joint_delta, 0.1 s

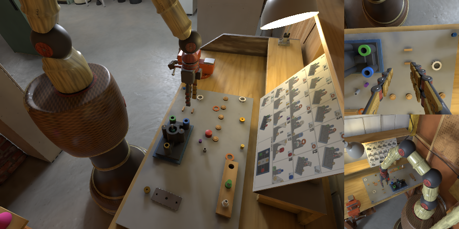R joints 21 14 42 95 -1 29 19, 496 -182 910, -1 0 -100, 64 77 -1, 44. Torso joints 294. Base. Camera 244 -775 1522, 17 65 -74, 94 -34 -8

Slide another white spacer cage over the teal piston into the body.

R453546498458512494536500 B500500500
